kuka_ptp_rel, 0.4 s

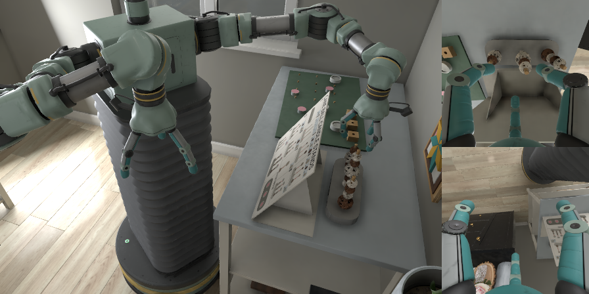R joints 105 37 -78 111 -119 133 119, 424 -158 370, 0 0 -100, 0 100 0, 142, tips 0 -82 147, 71 41 147, -71 41 147. L joints 104 56 -110 75 -112 101 -39, 543 448 222, 0 0 -100, 90 -43 0, 79, tips 0 48 146, 41 -24 146, -41 -24 147. Torso joints 396. Base. Camera 946 -360 857, -63 44 -65, 58 82 0

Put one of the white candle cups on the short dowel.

R: PTP_REL {A1 -0.03, A2 0.06, A3 -0.06, A4 -0.11, A5 -0.02, A6 -0.05, A7 -0.15}
L: PTP_REL {A1 1.09, A2 11.39, A3 -1.49, A4 4.54, A5 -2.36, A6 -0.81, A7 -3.24}
L: GRIP(79.7)
